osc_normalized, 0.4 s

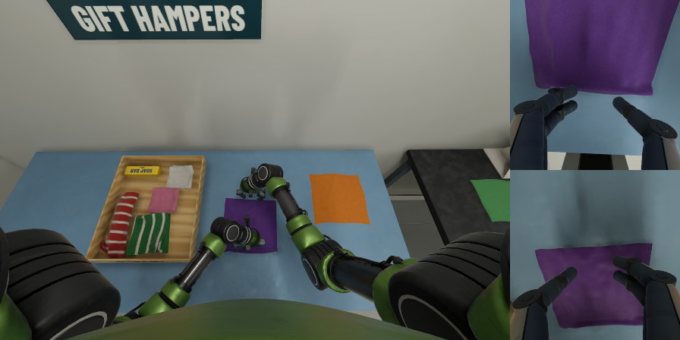R 476 17 82, 1 0 -100, -3 -100 0, 50, tips 0 -34 146, 12 33 147, -12 33 147. L 266 24 82, 0 1 -100, -3 -100 -1, 49, tips 0 34 146, 12 -32 147, -12 -32 147. Base. Head 0 60. Camera 98 1 989, 50 0 -87, 0 -100 0

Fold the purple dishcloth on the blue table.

[-0.031, 0.020, -0.195, -0.014, 0.001, -0.001, 0.20, 0.000, 0.000, 0.000, 0.000, 0.000, 0.000, 0.000, 0.000, 0.000, 0.030, 0.016, -0.200, 0.014, -0.011, -0.014, 0.21, 0.000, 0.000, 0.000, 0.000, 0.000, 0.000, 0.000, 0.000, 0.000, 0.000, 0.000, 0.000, 0.000, 0.000]
